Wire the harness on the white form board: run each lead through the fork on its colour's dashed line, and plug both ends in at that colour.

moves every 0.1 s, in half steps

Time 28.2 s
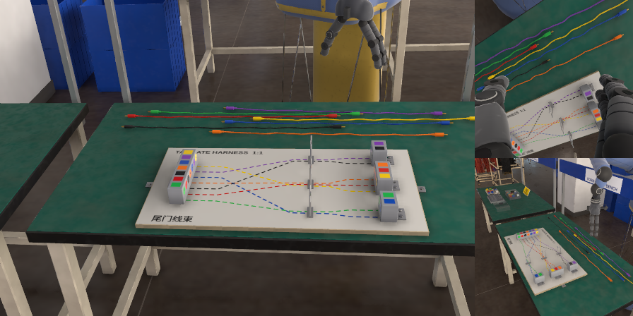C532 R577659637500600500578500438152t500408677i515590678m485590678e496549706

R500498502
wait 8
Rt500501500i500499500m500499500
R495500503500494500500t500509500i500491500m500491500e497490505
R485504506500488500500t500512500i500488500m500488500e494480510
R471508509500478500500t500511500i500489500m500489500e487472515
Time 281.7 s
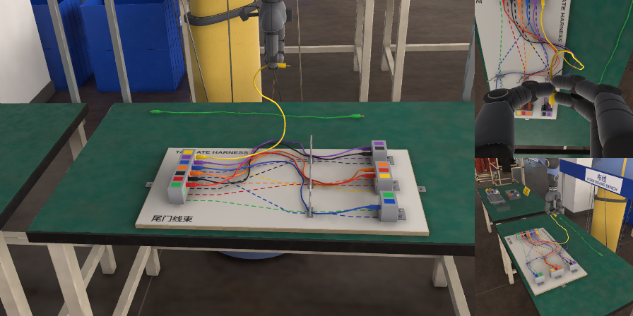C532 R516649598500600504511496599000t500488661i515507660m485512661e416527598

R419544510514500498500
R418546508512500499500
R437552496508500499500t500507496e452524522
R461558479e477520509
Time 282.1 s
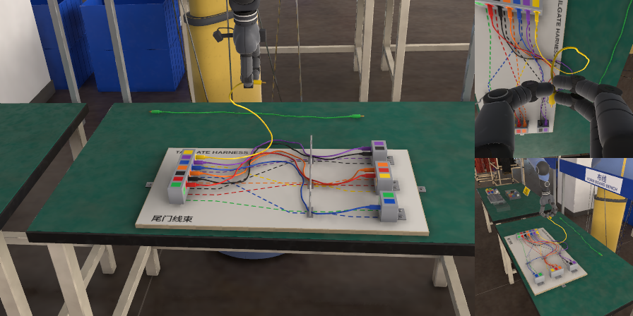C532 R500660597501599512510488599000t500488661i515507660m485512662e402533603

R485564458496500500500t500508495i500497498m500493497e506520497
R503570443490500501500t500508494m500492496e527522487
R510572436486500502500i500496498e536526483
R510572434486500502500t500509494e538524485
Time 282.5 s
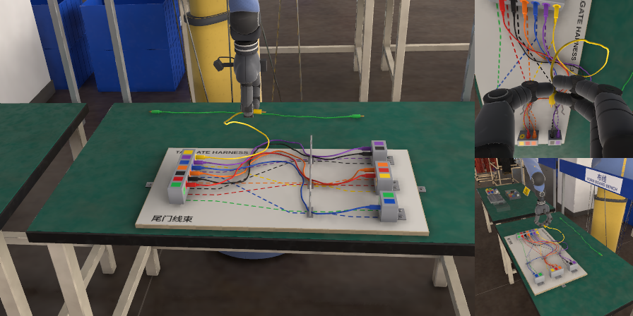C532 R500677584500600506510494599000t500488661i515507660m485512661e407538601

R508572436486500500500i500496498m500491496
R510568438486500500500t500510493i500495497m500491495
R521560441486502502500m500490495
R536550449490500501500t500511493
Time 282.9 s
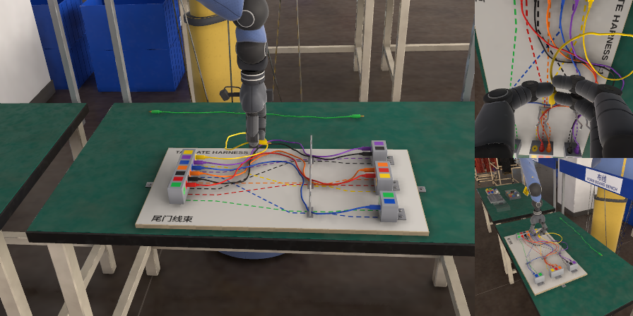C532 R504692570498600498511502599000t500488661i515507659m485512661e417544597

R562530460494500499500t500511492i500495497e570520479
R583510471498500498500e584512477
R596500480500500498500t500512491i500494496m500489494e590512479
R599498486502500500500e591514483
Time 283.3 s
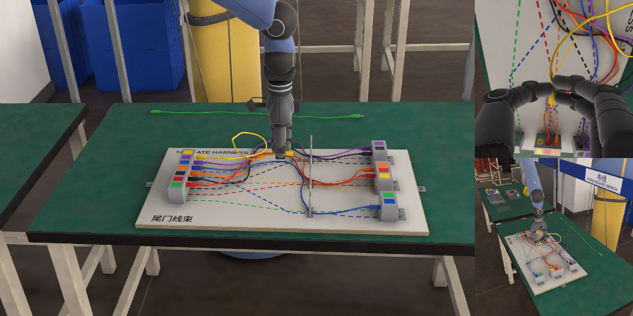C532 R522696563499600498511502599000t500488661i515506659m485512661e435547592

R595498488502500500500e595518484
R590500491t500511493i500495498m500490495e589518489
R584502492e580518494
R574504495e572516497
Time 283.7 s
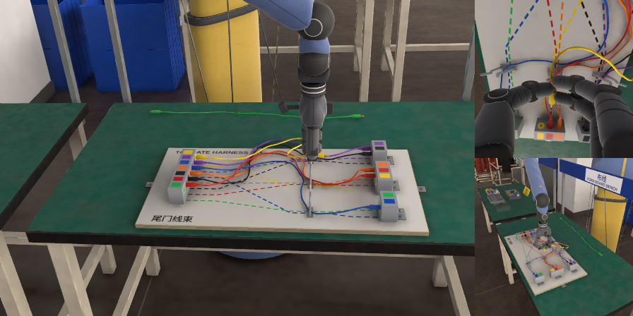C532 R541697560499600500511500599000t500488661i515506659m485512661e454549590

R554506499t500512492i500495497m500489495e556514499
R536502499t500511493m500490495
R518498500
hold
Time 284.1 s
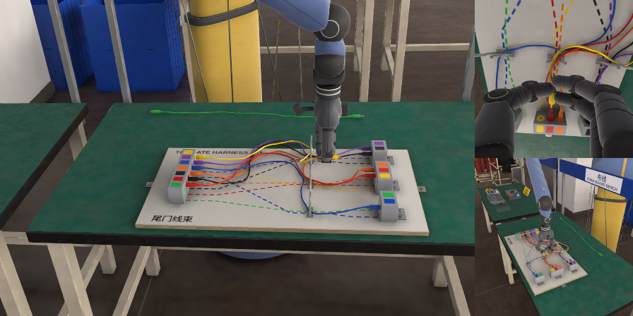C532 R548698559499600500511501599000t500488661i515506659m485512661e462551589

hold
hold
R501506508499500492500
R501516512498500484500
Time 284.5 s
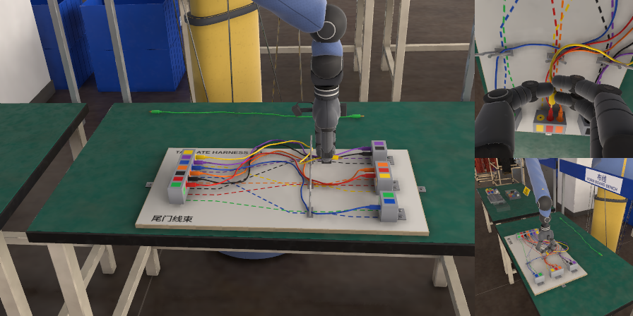C532 R548699560503600499511501599000t500488661i515506659m485512661e461551589

R501528512497500476500t500512492m500489495
R501538508496500470500t500513491i500493496m500488494
R502542504496500470500t500515489i500492495m500486492
R504540501497500472500t500517488i500491494m500485492
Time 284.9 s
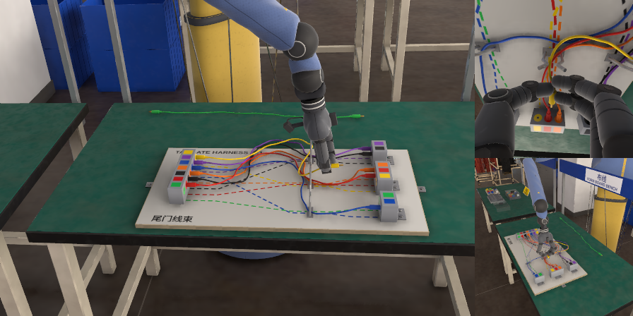C532 R549708561522597497511501599000t500488661i515506659m485512661e447558591

R507526495500500480500t500518487i500490494m500484491
R511514489503500492500t500520485i500489493m500482490
R522504481510498501500t500518487i500490494m500483491
R529502476519498508500t500515489i500493496m500486493
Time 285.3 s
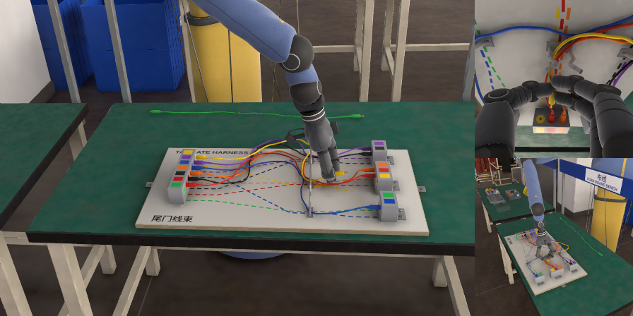C532 R553711557526596503510495599000t500489661i515505659m485511661e447563592

R537498473526496511500t500512492i500495498m500489495e608506495
R541496473530496512500t500511492
R539496477528496513500t500513491i500494497m500488494
R534498482526496513500t500516488i500492494m500485492e643540518
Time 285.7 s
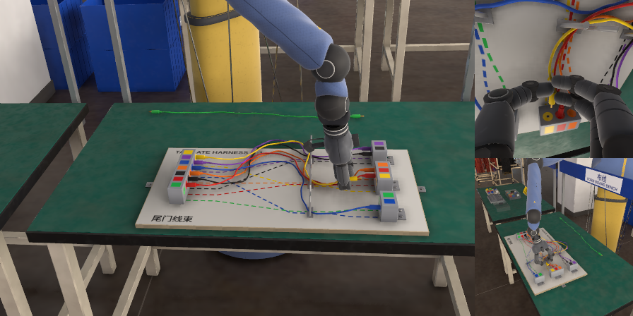C532 R561712552518595524508474596000t500489661i515505659m485511661e472565591

R525500489522498511500t500518487i500490494m500484491e634548525
R520502499517498508500t500519486i500489493m500483490e615546530
R510502503509498505500t500520485m500482490e577534522
R502498504t500519486m500483491
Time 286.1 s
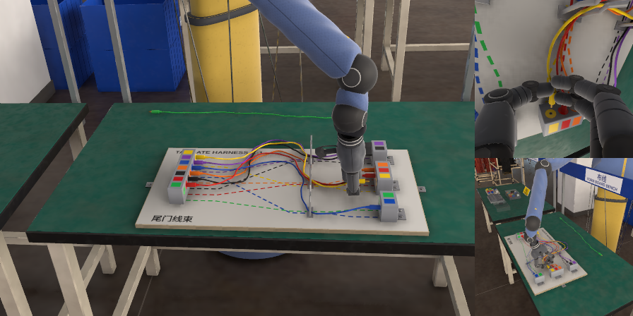C532 R565713551513593535509464593000t500489661i515505659m485511661e492572596

Rt500516489i500492496m500485493
Rt500512491i500495497m500488494
R500498504t500511492i500496498m500489495
R512498502i500495497
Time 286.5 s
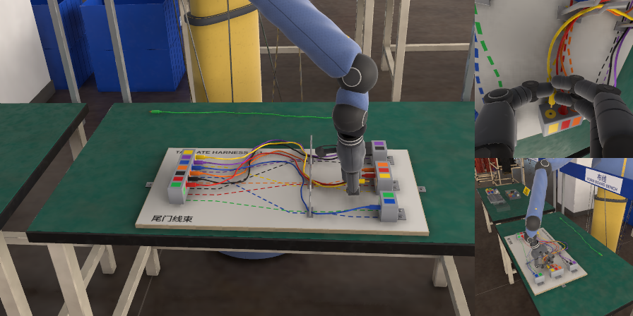C532 R565713551513593535508464593000t500489661i515505659m485511661e492572596

R522498501m500489494
R525498503t500512491
R519496504t500512492
R517496504
